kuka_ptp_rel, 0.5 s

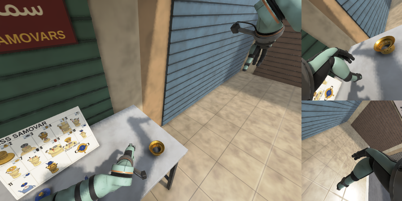R joints 124 80 -104 82 -137 114 -138, 520 -440 576, 0 0 -100, 50 -87 1, 81, tips 13 -10 103, 18 89 104, 3 90 105. L joints 32 27 -61 109 15 -92 100, 445 48 147, 29 -1 -96, -95 7 -29, 45, tips 12 -11 105, 20 -69 106, 6 -69 105. Torso joints 319. Base. Camera 110 -10 744, 80 -9 -60, -10 -99 1

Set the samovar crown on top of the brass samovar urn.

R: PTP_REL {A1 -0.01, A2 0.05, A3 0.00, A4 0.16, A5 -0.03, A6 0.02, A7 0.10}
L: PTP_REL {A1 11.42, A2 -12.28, A3 -9.02, A4 -24.94, A5 -6.76, A6 22.17, A7 -4.17}
L: GRIP(45.8)
